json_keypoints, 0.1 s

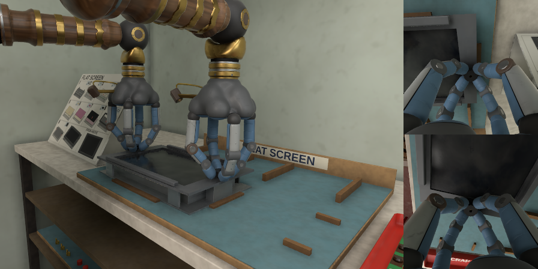R 540 -121 854, 0 0 -100, 90 -44 0, 19, tips 0 -19 178, 19 0 177, -1 19 178, -19 0 178. L 515 182 854, 0 0 -100, -74 67 0, 19, tips 0 20 177, 19 0 177, 0 -19 177, -20 0 177. Camera 146 -500 1026, 66 73 -18, 75 -67 2
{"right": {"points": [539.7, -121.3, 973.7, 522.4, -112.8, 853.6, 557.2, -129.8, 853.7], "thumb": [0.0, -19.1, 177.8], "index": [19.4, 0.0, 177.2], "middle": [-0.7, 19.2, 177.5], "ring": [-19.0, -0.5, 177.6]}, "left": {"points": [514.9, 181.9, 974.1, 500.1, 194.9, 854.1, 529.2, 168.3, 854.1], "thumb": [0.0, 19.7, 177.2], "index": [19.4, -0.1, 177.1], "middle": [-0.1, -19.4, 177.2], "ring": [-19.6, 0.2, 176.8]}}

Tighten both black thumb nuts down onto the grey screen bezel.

{"right": {"points": [539.2, -121.4, 974.9, 532.2, -111.8, 854.9, 547.8, -129.6, 854.9], "thumb": [0.0, -9.3, 171.8], "index": [6.4, 0.0, 170.2], "middle": [-1.0, 5.1, 169.5], "ring": [-5.0, -1.5, 170.6]}, "left": {"points": [515.2, 182.2, 975.5, 509.6, 193.3, 855.5, 519.8, 170.8, 855.5], "thumb": [0.0, 10.3, 172.3], "index": [5.5, 2.5, 169.2], "middle": [1.2, -6.3, 170.1], "ring": [-6.7, -1.1, 169.8]}}
